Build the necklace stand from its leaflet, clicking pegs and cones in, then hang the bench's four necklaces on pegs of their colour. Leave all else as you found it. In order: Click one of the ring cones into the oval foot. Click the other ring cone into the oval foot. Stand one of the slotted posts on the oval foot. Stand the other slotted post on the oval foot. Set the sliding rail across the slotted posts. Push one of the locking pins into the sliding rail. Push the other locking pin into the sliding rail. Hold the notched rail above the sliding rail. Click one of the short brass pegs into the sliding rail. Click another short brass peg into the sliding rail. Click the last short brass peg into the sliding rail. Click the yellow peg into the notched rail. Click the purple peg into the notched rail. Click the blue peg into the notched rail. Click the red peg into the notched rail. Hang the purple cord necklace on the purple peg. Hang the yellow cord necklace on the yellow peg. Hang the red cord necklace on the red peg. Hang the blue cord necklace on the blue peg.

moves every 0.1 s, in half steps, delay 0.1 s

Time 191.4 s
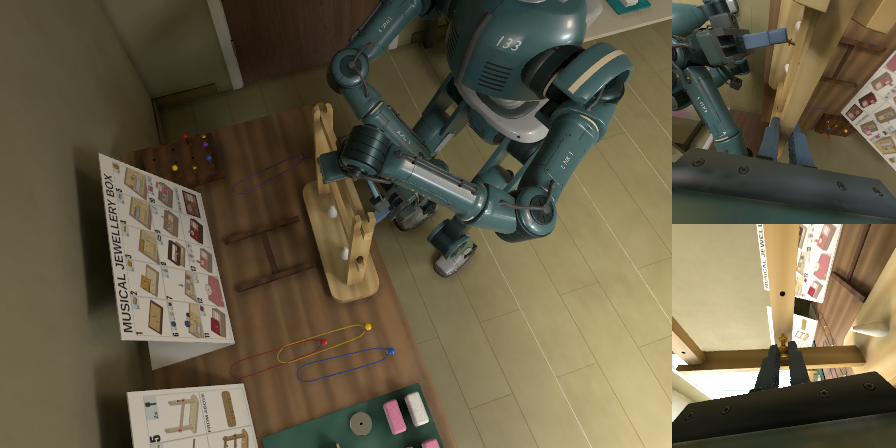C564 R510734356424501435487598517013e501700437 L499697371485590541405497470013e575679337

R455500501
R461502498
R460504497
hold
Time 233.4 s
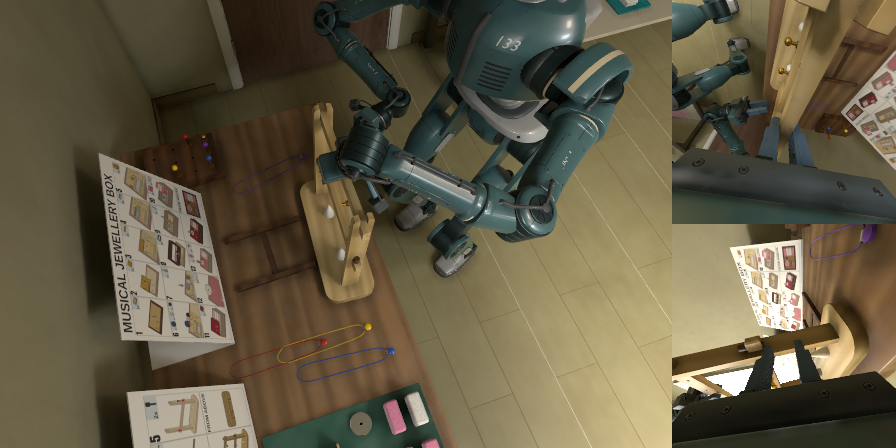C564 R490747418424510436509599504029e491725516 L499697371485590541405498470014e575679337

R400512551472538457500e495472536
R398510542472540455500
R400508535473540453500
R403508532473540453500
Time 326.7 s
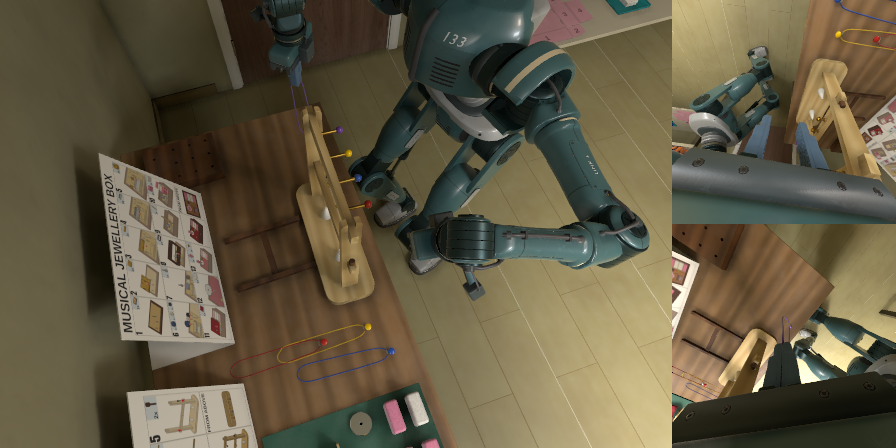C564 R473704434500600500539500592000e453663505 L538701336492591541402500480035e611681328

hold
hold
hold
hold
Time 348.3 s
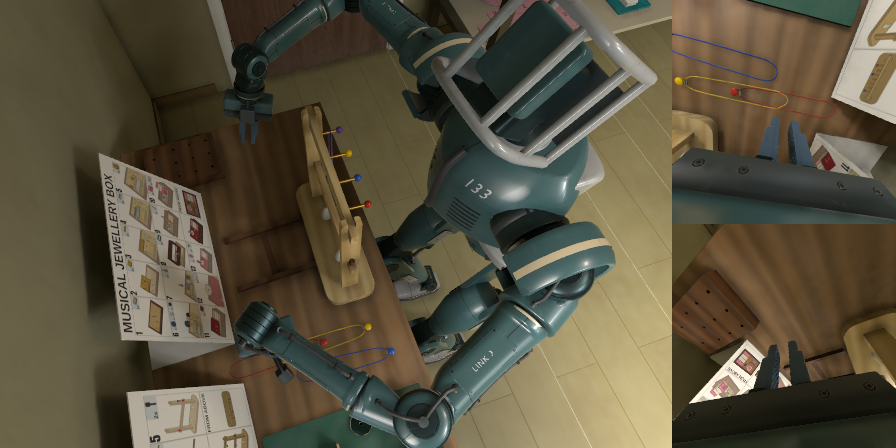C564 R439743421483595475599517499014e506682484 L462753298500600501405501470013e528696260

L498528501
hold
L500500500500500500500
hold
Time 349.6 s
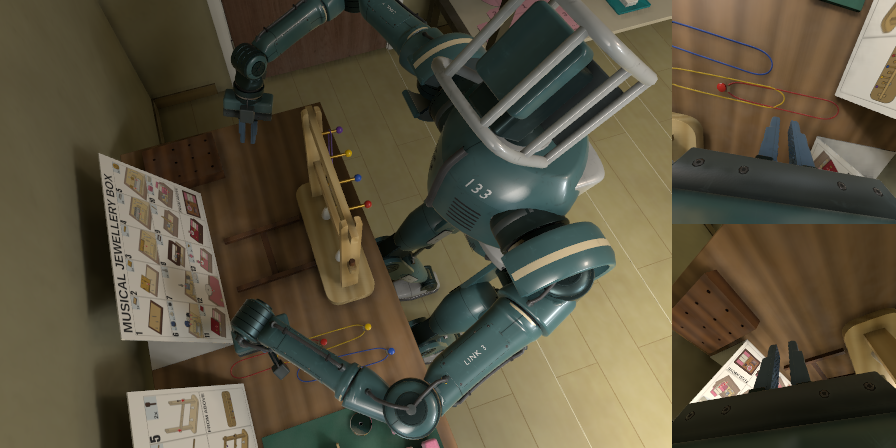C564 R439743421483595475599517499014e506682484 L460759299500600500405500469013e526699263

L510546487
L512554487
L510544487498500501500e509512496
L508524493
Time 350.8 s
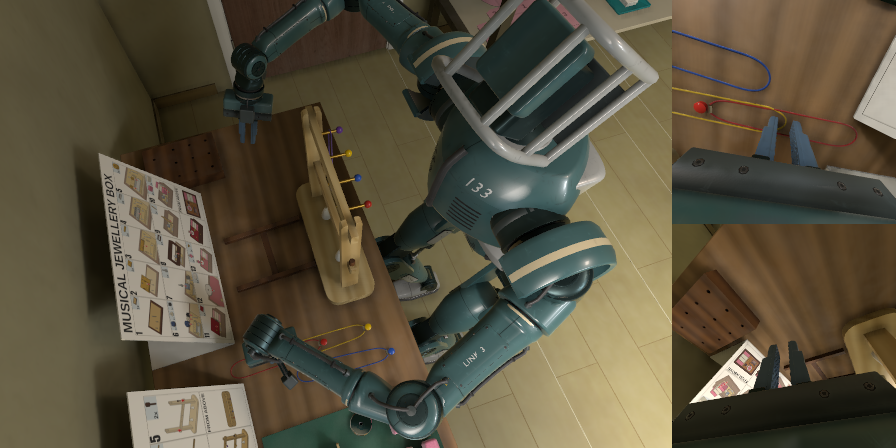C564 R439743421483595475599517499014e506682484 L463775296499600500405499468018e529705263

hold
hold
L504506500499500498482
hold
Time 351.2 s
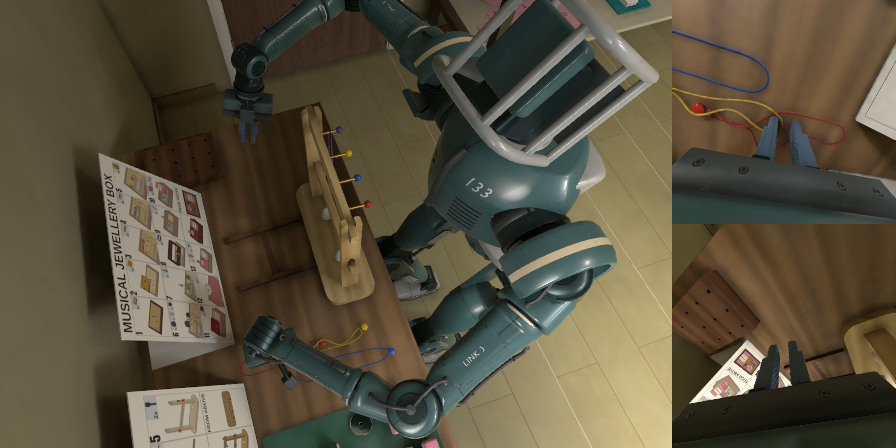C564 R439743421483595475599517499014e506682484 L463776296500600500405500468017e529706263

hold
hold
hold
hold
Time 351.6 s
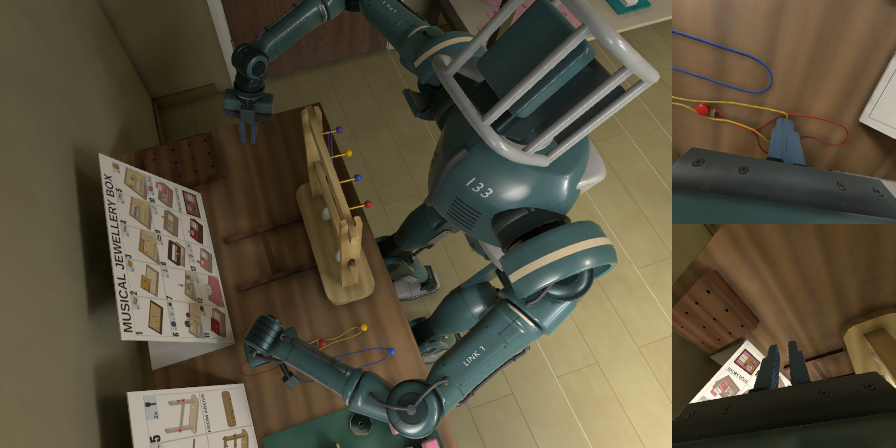C564 R439743421483595474599517499014e506682484 L464776296501600500405501468000e529706263

hold
hold
hold
L497504497
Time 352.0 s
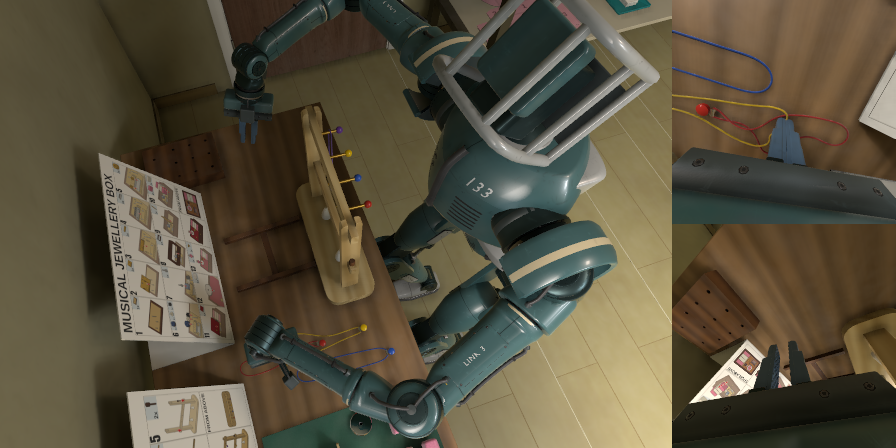C564 R439743421483595475599517499014e506682484 L464776296501600500405501468000e529706263

L499490498
L503474501
L508460503
L510456503
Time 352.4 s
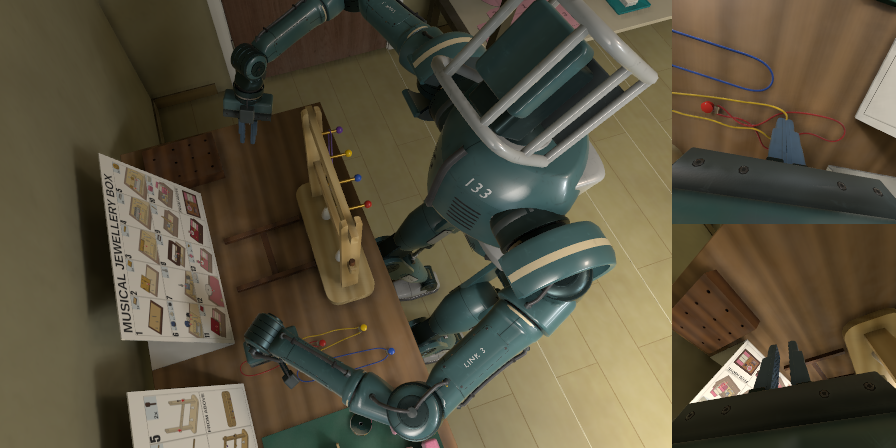C564 R439743421483595475599517499014e506682484 L464773297500600500405500468000e529705262

L508460503
L507466502
L504480500
L503492501
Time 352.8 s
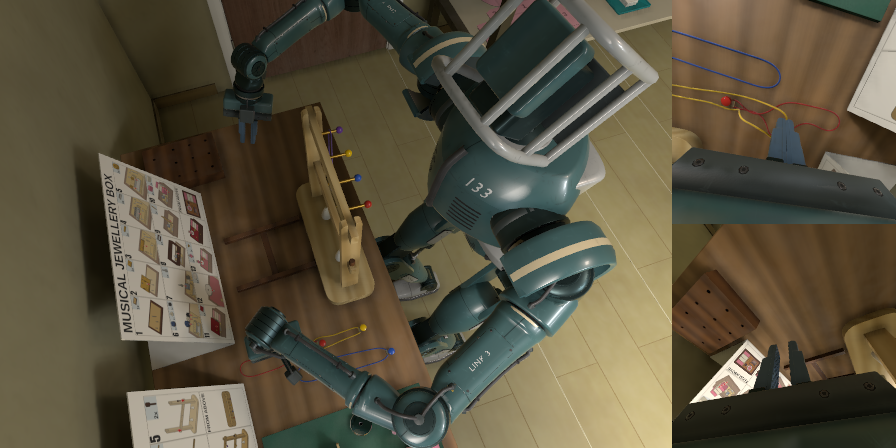C564 R439743421483595475599517499014e506682484 L466765297500600500405500468000e530702260

hold
hold
hold
hold
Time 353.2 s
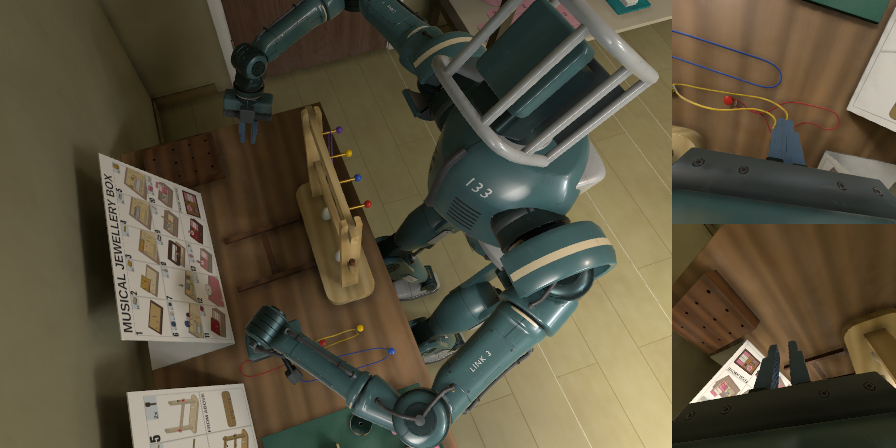C564 R439743421483595475599517499014e506682484 L466765297500600500405500468000e530701259

hold
hold
hold
hold
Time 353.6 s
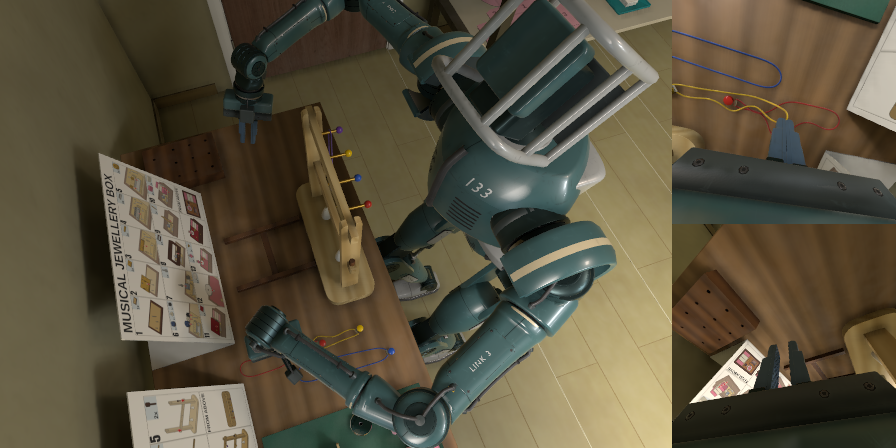C564 R439743421483595475599517499014e506682484 L466765297500600500405500468000e530701259

hold
hold
hold
hold
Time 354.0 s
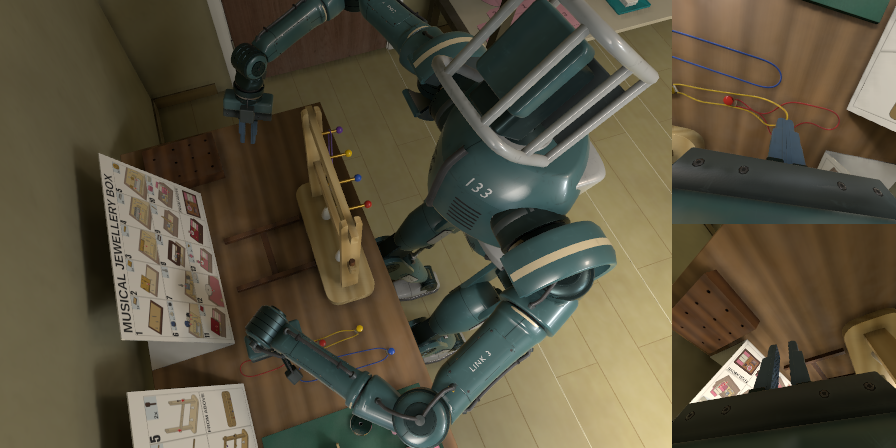C564 R439743421483595475599517499014e506682484 L466765297500600500405500468000e530701259

hold
hold
hold
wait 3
L520486507
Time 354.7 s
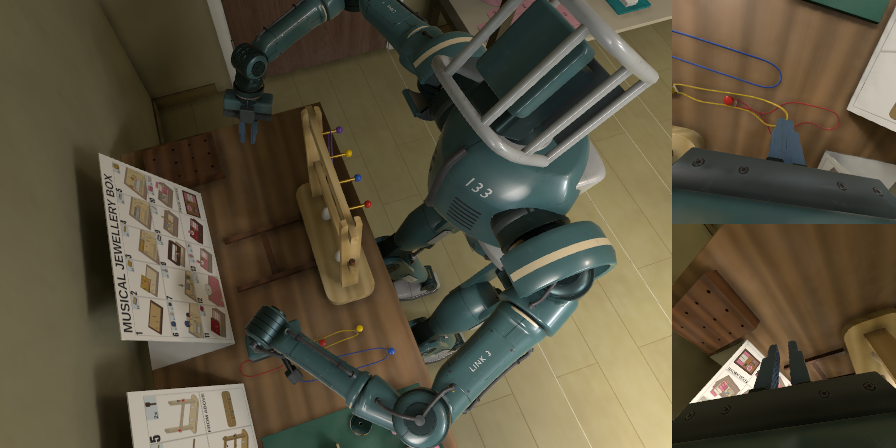C564 R439743421483595475599517499014e506682484 L466765297500600500405500468000e530701259

L542468514
L561452519e527476466
L572442525
L579438527
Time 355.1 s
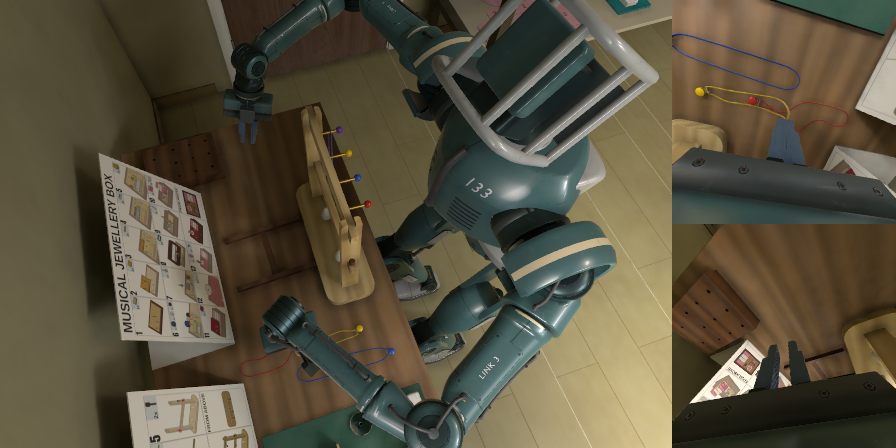C564 R439743421483595475599517499014e506682484 L478755301500600499405500468000e536697253

L582438528
L584438527
L584436527
L582436528502500499500
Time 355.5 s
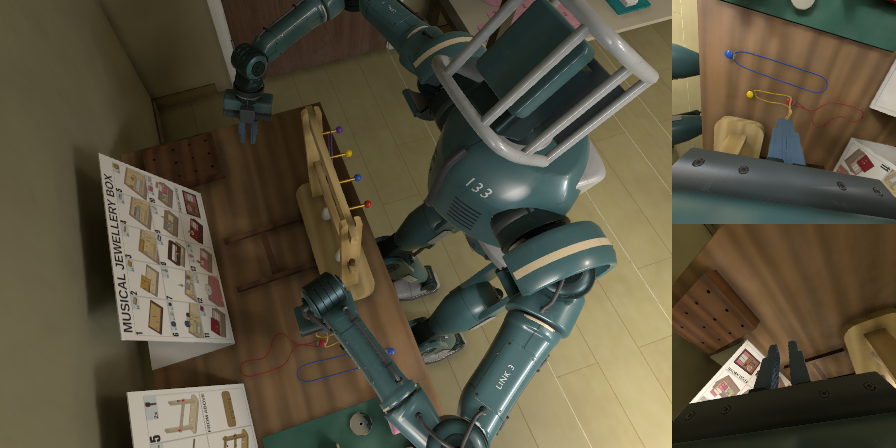C564 R439743421483595475599517499014e506682484 L494743306499600499405499468000e540694248

L582436528
L575432526e507464491
L563428523
L537422513e497446497
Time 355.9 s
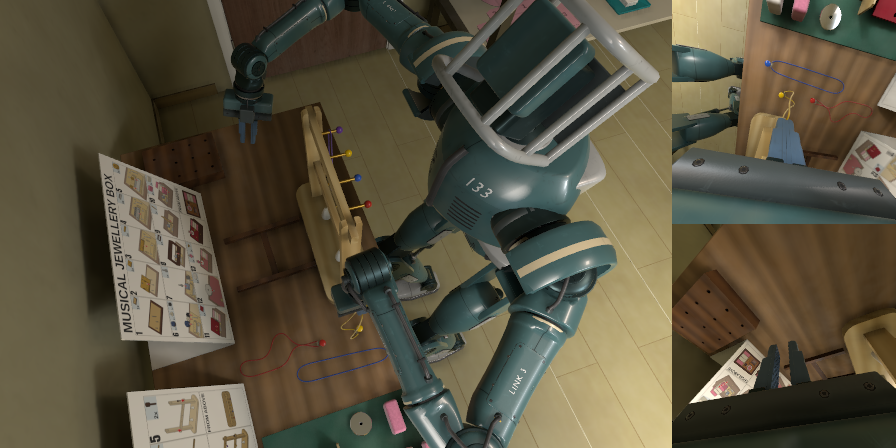C564 R439743421483595474599517499014e506681484 L512727312499600499405499468000e544686245

L513414506e496432501
L501410502e500422504
L500414500e506424504
L500428500e509436505
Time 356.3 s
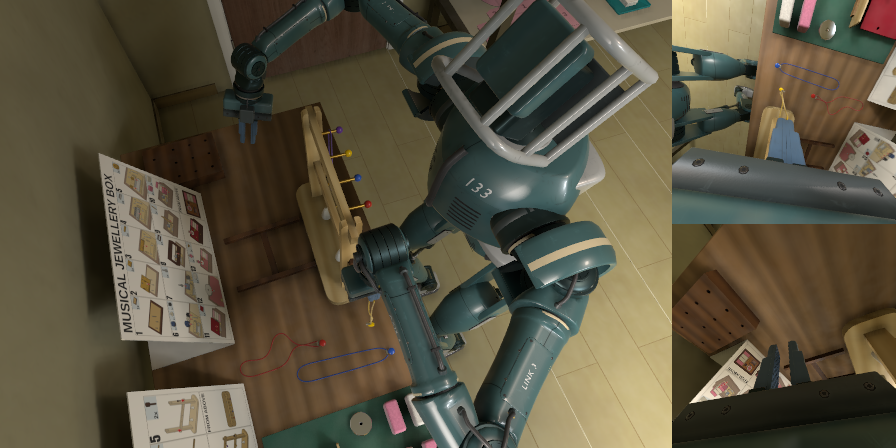C564 R439743421483595475599517499014e506682484 L514710313500600499405499468000e543674245

L501444502e509450505
L501468502e506468504
hold
hold
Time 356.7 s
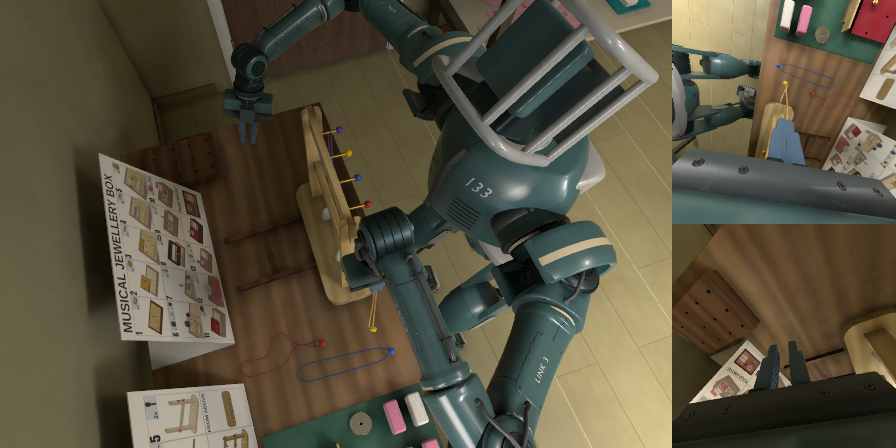C564 R439743421483595475599517499014e506682484 L514700313500600499405500468000e545663247

hold
hold
hold
hold
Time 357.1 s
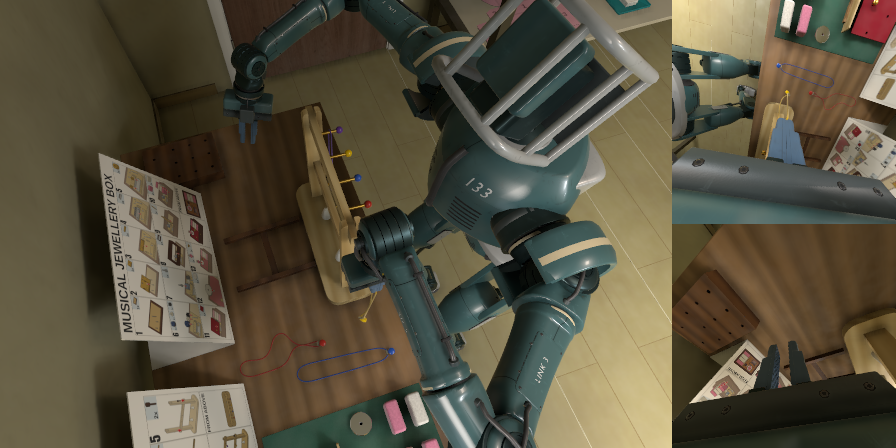C564 R439743421483595475599517499014e506682484 L514700313500600499405500468000e545663247

hold
hold
hold
hold
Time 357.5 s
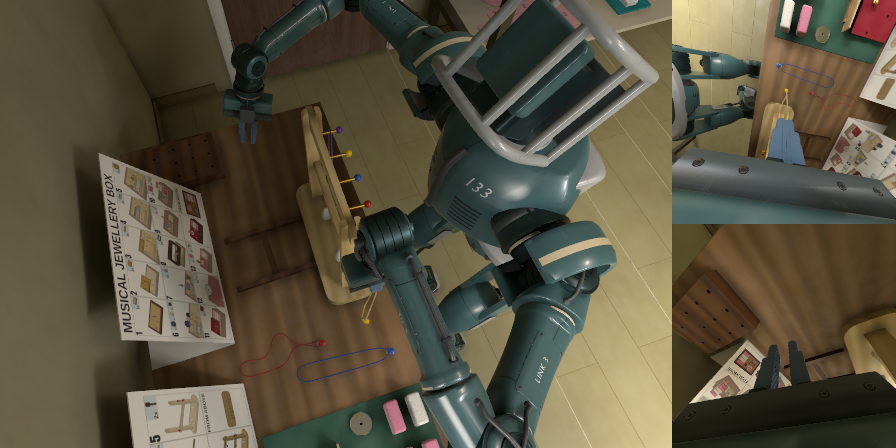C564 R439743421483595475599517499014e506682484 L514700313500600499405500468000e545663247

hold
hold
hold
hold
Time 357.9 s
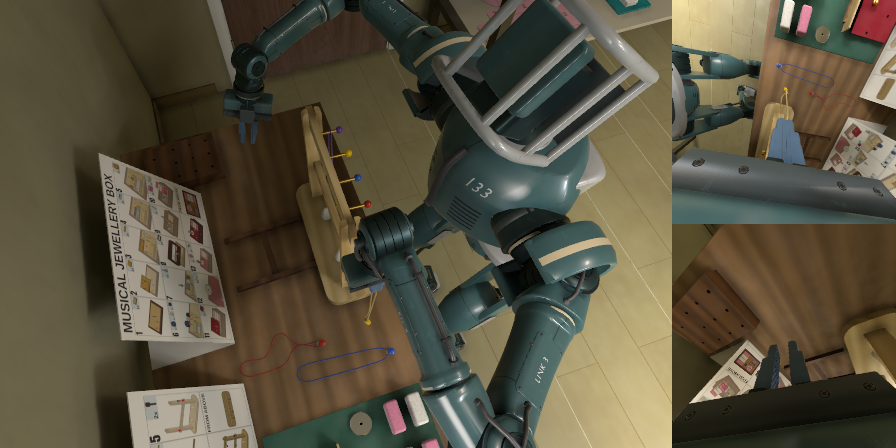C564 R439743421483595475599517499014e506682484 L514700313500600499405500468000e545663247

hold
hold
hold
L501498504
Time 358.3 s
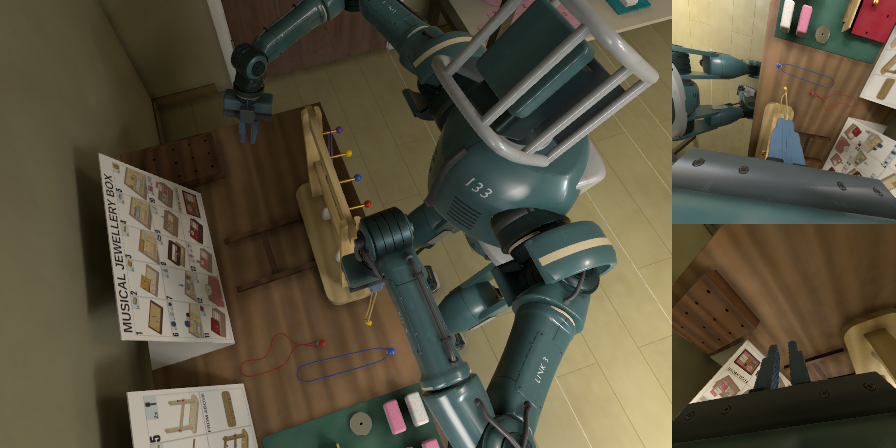C564 R439743421483595475599517499014e506682484 L514700313500600499405500468000e545663247

L504496511
L510494520
L514490529
L517488538503500501500
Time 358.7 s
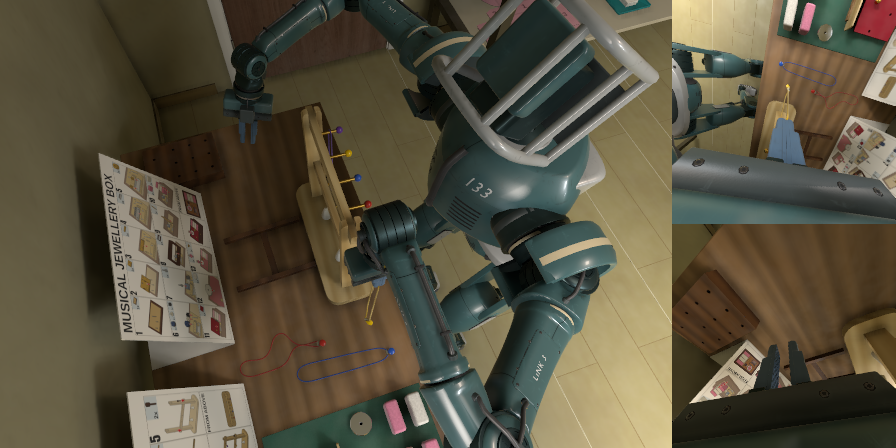C564 R439743421483595475599517499014e506682484 L516699317500600499405500468000e543661249

L519488548
L522488560
L524488570501500502500
L522492582
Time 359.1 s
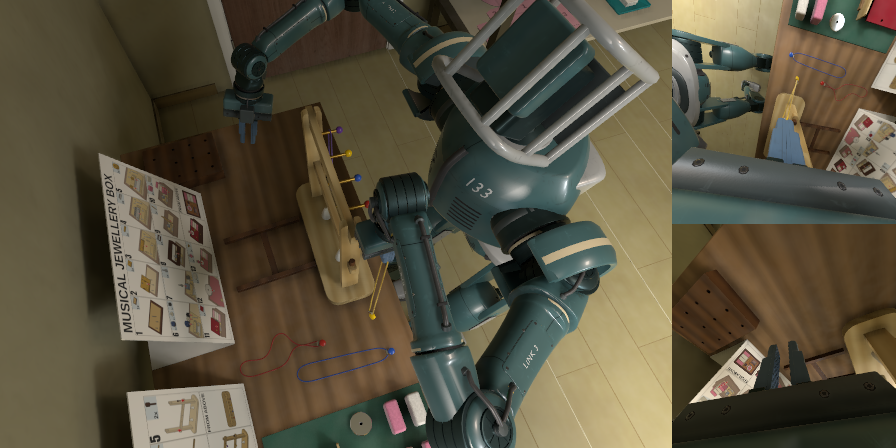C564 R439743421483595475599517499014e506682484 L520697327499600500405499468000e538657254

L519496591503500503500
L513500598506500504500e457464577
L507502600507500506500
L498500598507500508500
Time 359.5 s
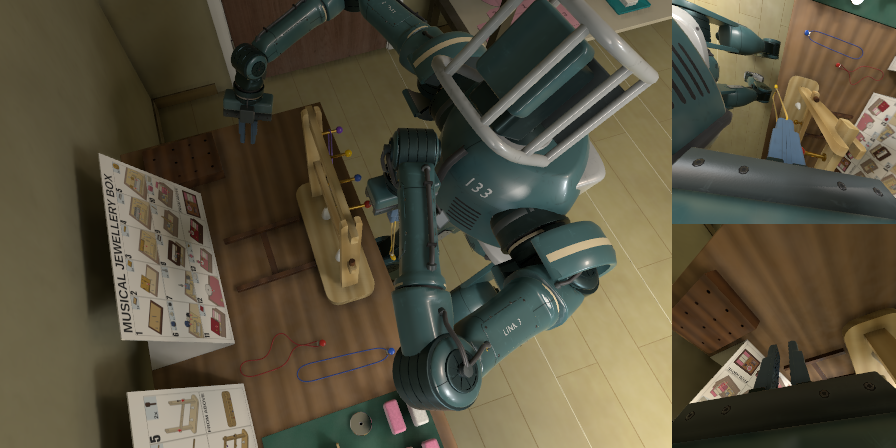C564 R439743421483595475599517499014e506682484 L524696347496600502405497468000e528650269

L487498593508500510500
L478496586511500511500
L471494578511500513500
L468492566511502513500
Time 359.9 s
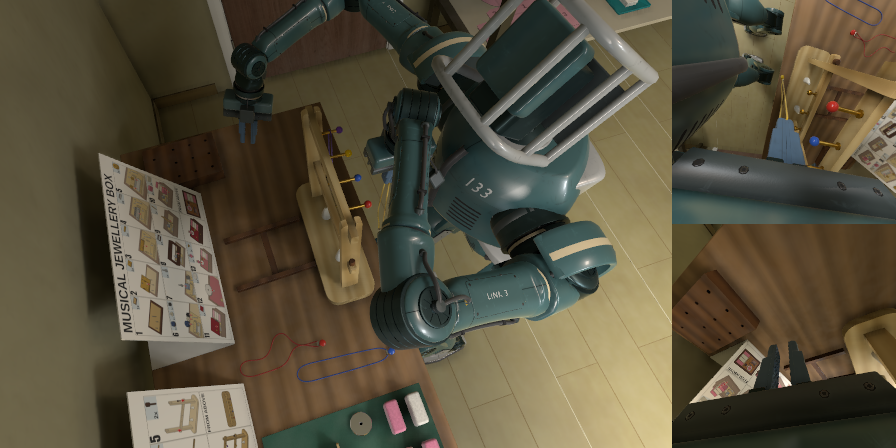C564 R439743421483595475599517499014e506682484 L521696367489599508406492468000e521645286

L466492556511502511500
L468488543509500512500e498490527
L470486533509500512500e502488516
L475482525508500510500
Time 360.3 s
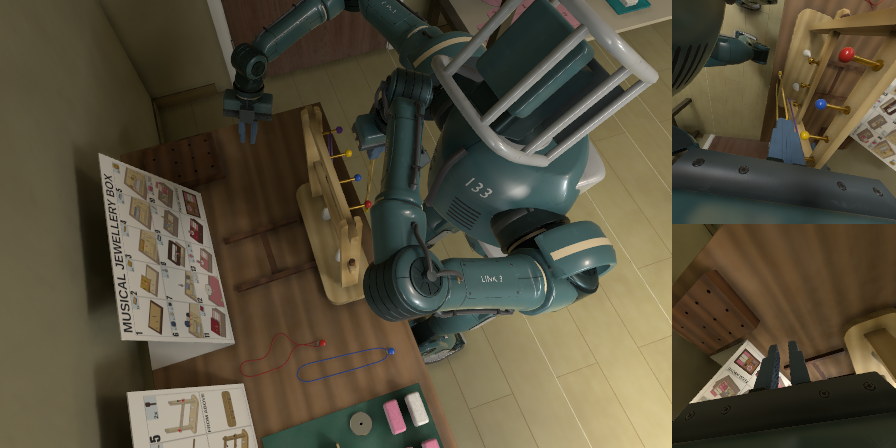C564 R439743421483595475599517499014e506682484 L514693378481597515406486468000e519644295

L478482515507500506500
L484486508504500505500
L489492504
L494496502501500502500
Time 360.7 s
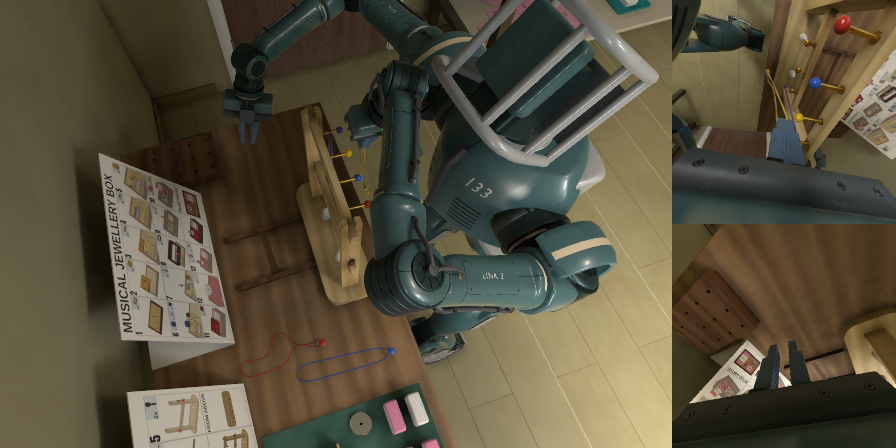C564 R439743421483595475599517499014e506682484 L509690382476595519407484467000e519643296

hold
hold
hold
hold
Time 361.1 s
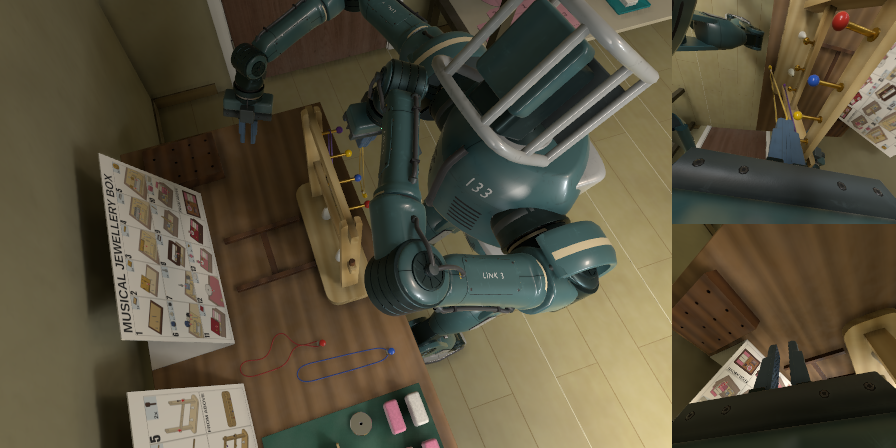C564 R439743421483595475599517499014e506682484 L509690382476595519407483467000e519643296

L492502497
L483502496
L479502495
L478502494
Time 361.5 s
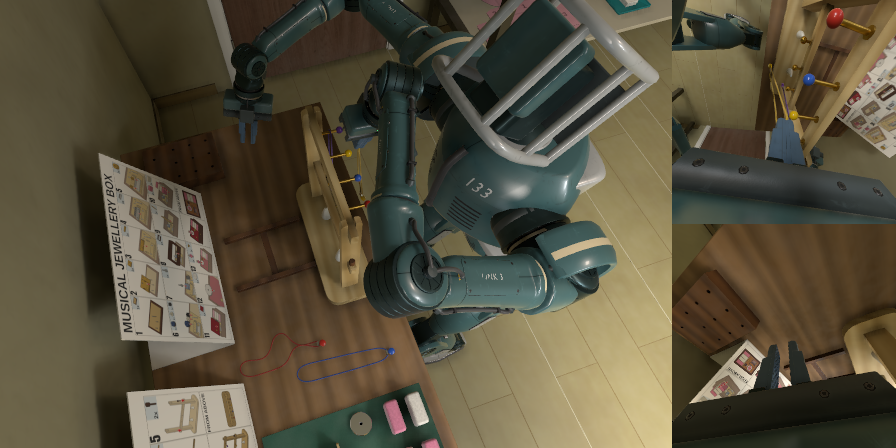C564 R439743421483595475599517499014e506682484 L507690381476595519407483467000e519643296

L478502494
L480500493
L480502493
L480504493
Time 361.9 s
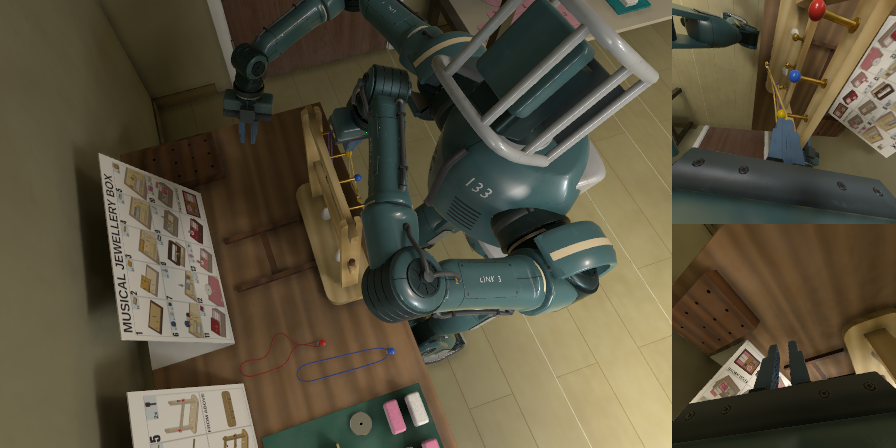C564 R439743421483595475599517499014e506682484 L502691380476595519407483467000e519645294

L478504494
L481504495
L488504498
hold
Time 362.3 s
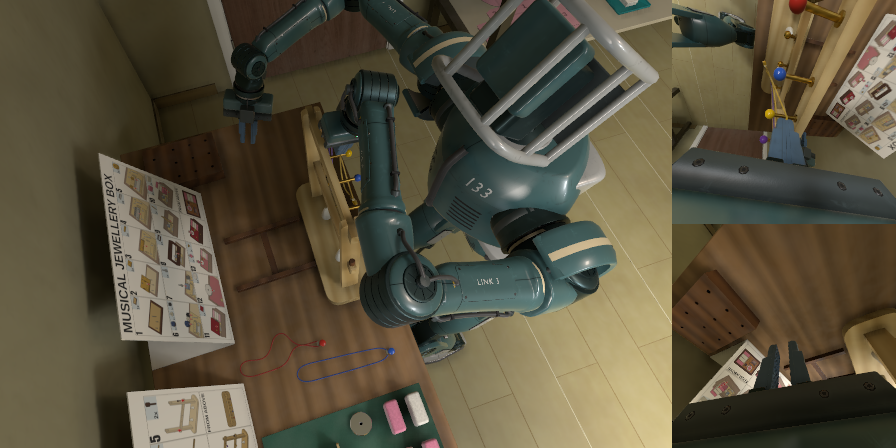C564 R439743421483595475599517499014e506682484 L498692379476595519407483467000e518647293

hold
hold
hold
hold
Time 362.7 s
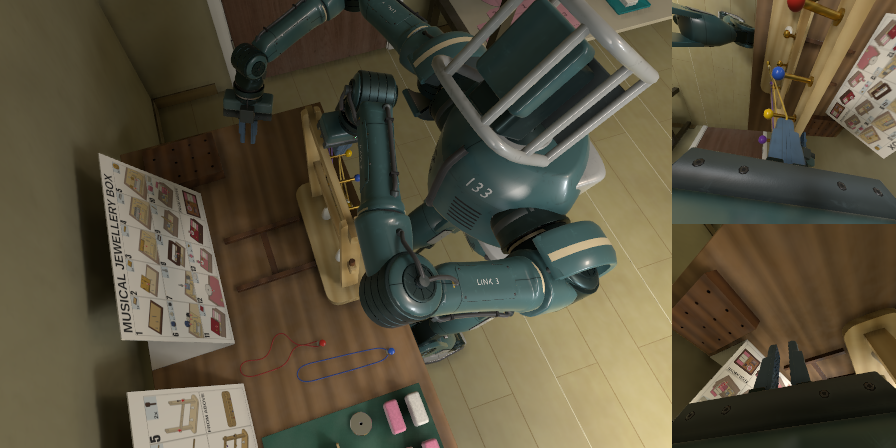C564 R439743421483595475599517499014e506682484 L498692379476595519407483467000e518647293

hold
hold
hold
hold
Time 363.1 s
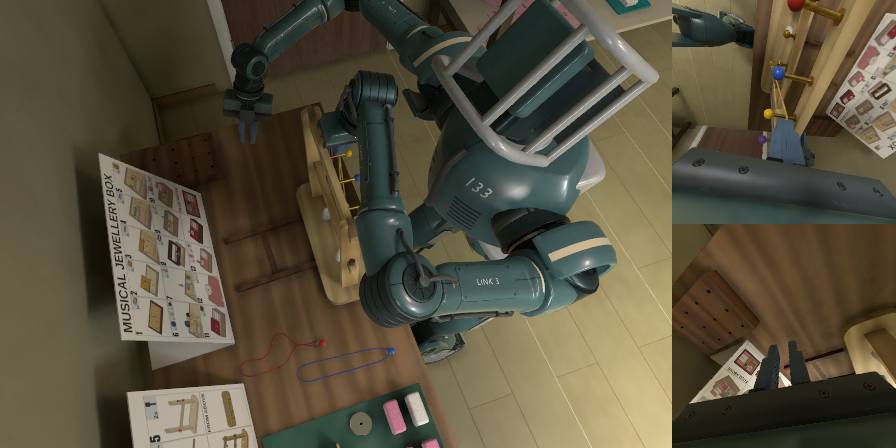C564 R439743421483595475599517499014e506682484 L498692379476595519407483467000e518647293

hold
hold
hold
hold
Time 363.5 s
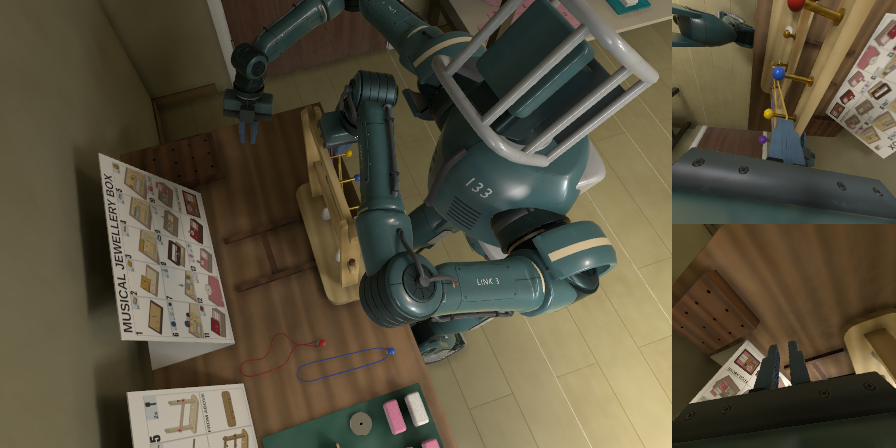C564 R439743421483595475599517499014e506682484 L498692379476595519407483467000e518647293

hold
hold
hold
hold
